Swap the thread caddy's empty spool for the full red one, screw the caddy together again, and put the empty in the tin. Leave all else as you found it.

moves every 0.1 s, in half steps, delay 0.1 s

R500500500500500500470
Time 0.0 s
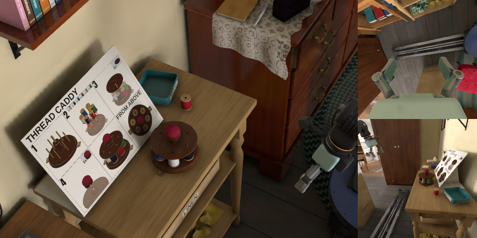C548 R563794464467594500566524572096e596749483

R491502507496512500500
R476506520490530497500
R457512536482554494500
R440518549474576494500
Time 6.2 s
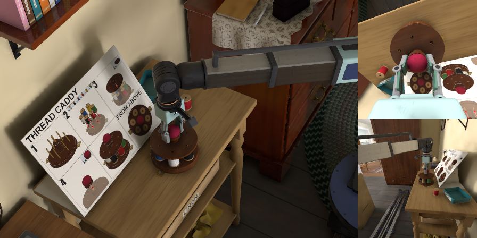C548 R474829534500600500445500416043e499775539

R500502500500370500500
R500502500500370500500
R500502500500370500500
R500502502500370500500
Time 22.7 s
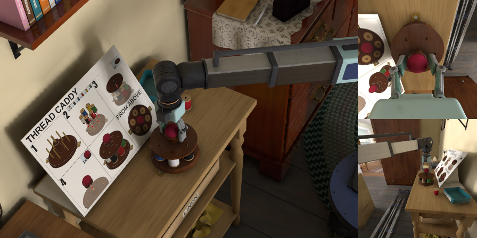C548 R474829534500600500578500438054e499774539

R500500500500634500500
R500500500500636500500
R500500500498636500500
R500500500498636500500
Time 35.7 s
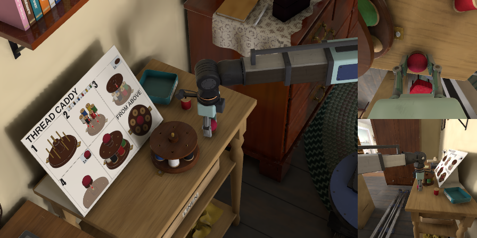C548 R502851556500600500530500595043e526793558

R500504500
hold
hold
hold
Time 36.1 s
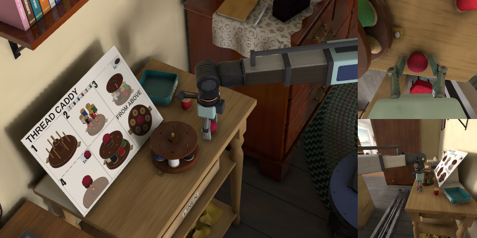C548 R502851556500600500531500595060e526794558

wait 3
R500492500
R500480500
R500466500
R500454498
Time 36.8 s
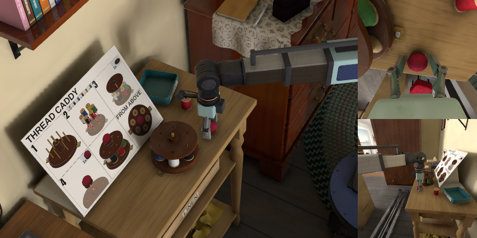C548 R502850556500600500530500595060e526793558

R496438496
R491422489500500502486
R476412476503500512500
R461414462508500523500
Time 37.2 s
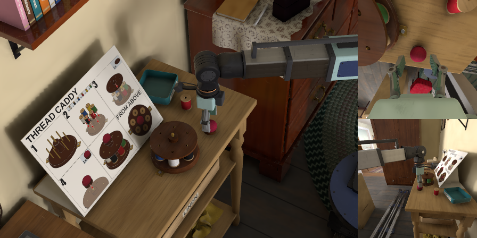C548 R501837555499600500530500595060e526780556

R446426449511500533500
R439436440513500537500
R433442436512500541500
R431448434512500541500
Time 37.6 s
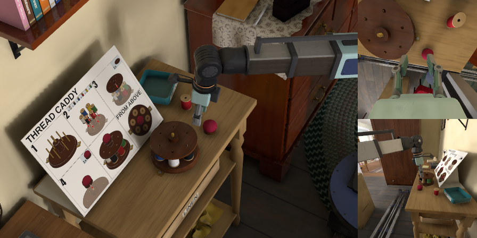C548 R493825547483598506530500595046e527773548

R433462434512498541500
R441482441513498539500
R459506458509500531500
R478522478506500523500
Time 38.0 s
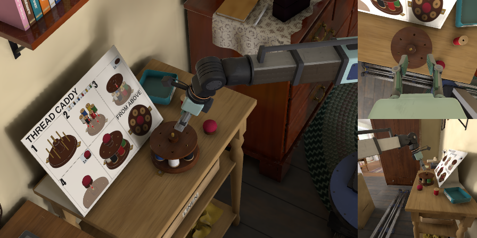C548 R480818535457589514530500595046e529772532

R493520493503500512500
hold
hold
hold
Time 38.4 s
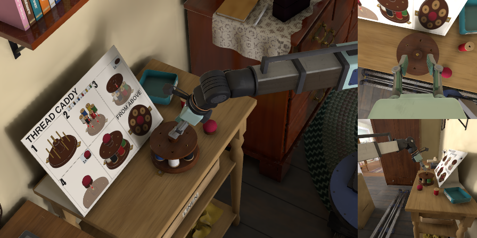C548 R478821533451586516530500595046e530775531

R492514503
R483528507
R477544508
R477550508
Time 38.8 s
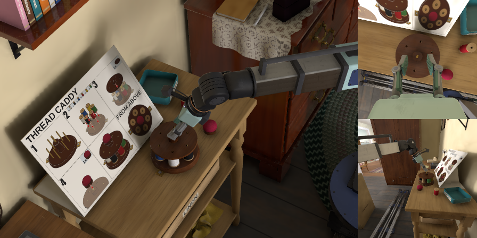C548 R476825534451586516530500595046e528779531

R484544505
R492530501
R500518500
R500510500
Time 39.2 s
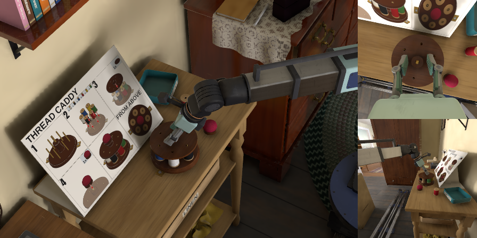C548 R474831534451586516530500595046e526784532

hold
R500502500
R500500500500500500460
R500500500500500500460
